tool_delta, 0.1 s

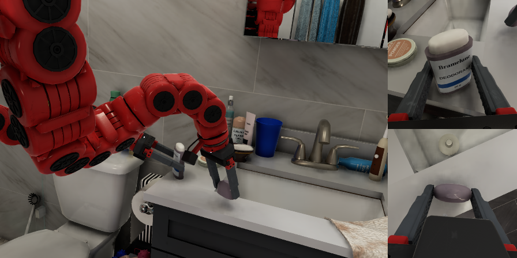R 110 381 780, 30 92 25, 63 0 -78, 54. L -7 386 935, 92 37 -7, -7 0 -100, 53. Camera 1314, 2 29 96, 100 -8 0

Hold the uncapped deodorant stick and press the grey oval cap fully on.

R523456446495499512491 L500500500500500500490
